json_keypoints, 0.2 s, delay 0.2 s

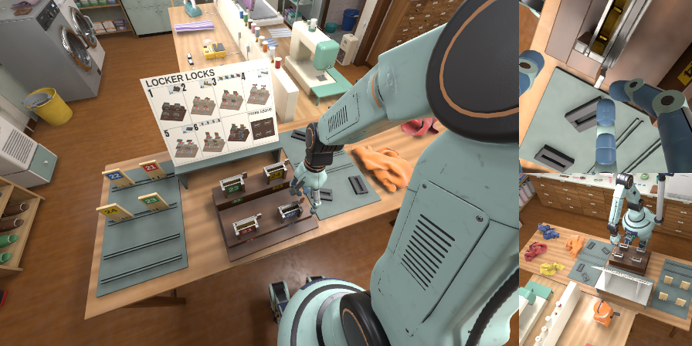R 327 10 131, -7 3 -100, 98 18 -7, 45, tips 0 -67 148, 10 7 146, -10 6 146. Base. Camera 42 201 715, 55 -8 -83, -14 -99 0
{"arm": {"points": [335.4, 6.9, 250.2, 294.9, 4.1, 132.8, 358.2, 16.0, 128.4], "thumb": [0.0, -66.7, 147.7], "index": [10.4, 6.5, 146.1], "middle": [-10.1, 6.3, 146.3]}, "base": [0.0, 0.0, 0.000]}

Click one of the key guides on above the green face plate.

{"arm": {"points": [383.5, -54.7, 217.8, 346.1, -50.5, 99.0, 412.8, -56.0, 96.7], "thumb": [0.0, -70.3, 146.6], "index": [10.3, 6.4, 146.1], "middle": [-10.8, 6.5, 146.2]}}
